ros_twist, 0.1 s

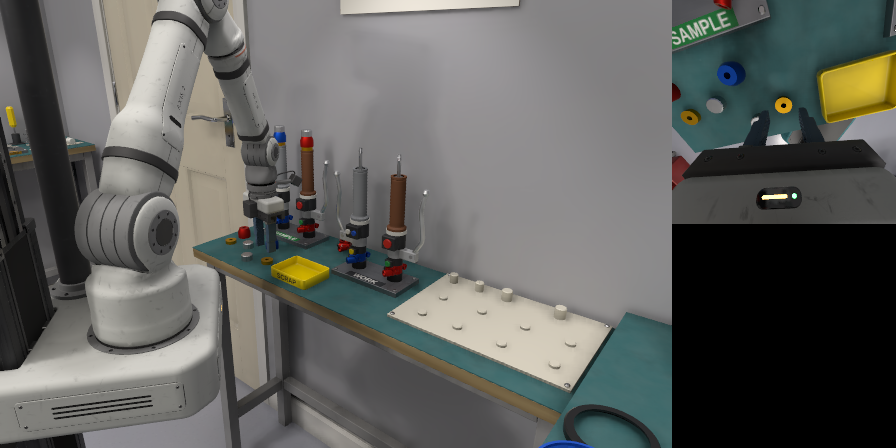R 271 380 45, 0 0 -100, 45 -89 0, 42. Camera 223 -719 499, 18 92 -35, 98 -20 0

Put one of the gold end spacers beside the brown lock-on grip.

twist: {linear: {x: 0.000, y: 0.000, z: -0.094}, angular: {x: 0.00, y: 0.00, z: 0.00}}
gripper: {position: 0.042}
